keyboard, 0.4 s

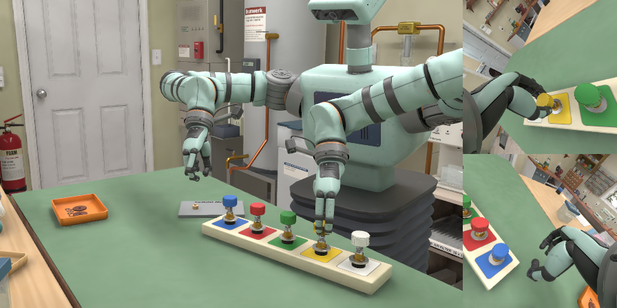R -63 283 943, 16 98 -7, -43 0 -90, 15, tips 14 20 91, 14 59 92, 5 37 62. L 166 322 785, 0 100 0, 13 0 99, 21, tips 12 -23 104, 20 -57 105, 5 -56 105. Base. Camera 1263, 0 23 97, 100 0 0

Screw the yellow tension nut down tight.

L> f1 i1 e22 x16 thumb 0 -3 -1 index 0 3 0 middle 0 2 -1
